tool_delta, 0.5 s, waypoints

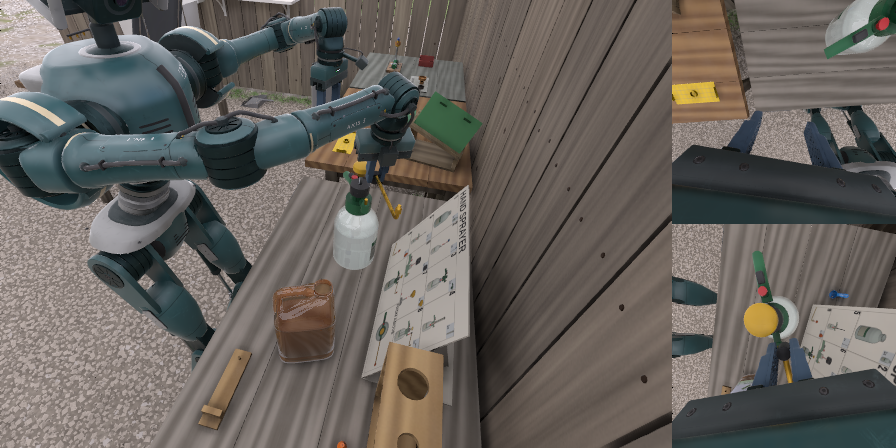R 102 433 634, -5 97 24, 98 1 19, 17. L -8 400 910, -2 100 1, -52 0 -85, 59. Base. Camera 746, 2 68 74, 100 -3 0

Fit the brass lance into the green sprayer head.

R496503523500499499483 L500500500 B500500500
